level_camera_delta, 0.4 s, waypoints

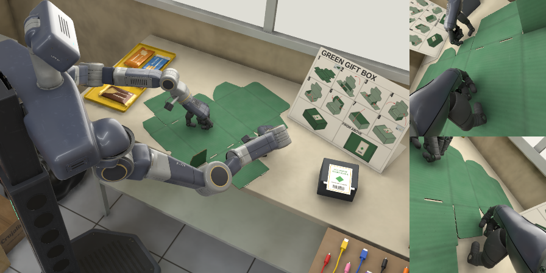R 232 1265 1213, -1 99 12, -8 -12 99, 19, tips 17 23 106, 17 71 107, 6 43 74, -10 40 66, -22 39 59. L -3 1269 1312, 1 100 0, -96 1 26, 11, tips 16 -28 102, 18 -65 103, 6 -43 73, -10 -41 65, -21 -40 58. Base. Camera 1263, 1 71 71, 100 -2 0

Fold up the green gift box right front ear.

R501466500501500501499t500500500i500500500m500500500r500500500l500500499 L497514500499500501508t501504504i499494504m500500499r500500499l500500500 B500500500
